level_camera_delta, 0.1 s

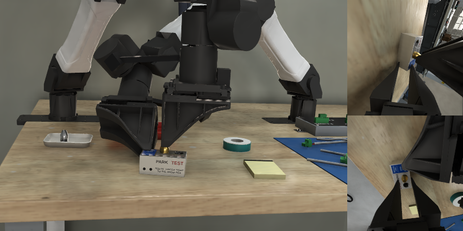R -3 173 678, 1 100 -2, 4 2 100, 26. L -31 201 695, -6 53 -84, -6 -85 -53, 25. Camera 226, 1 20 98, 100 -5 0

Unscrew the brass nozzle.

R501500500500549499500 L500500500500500500499
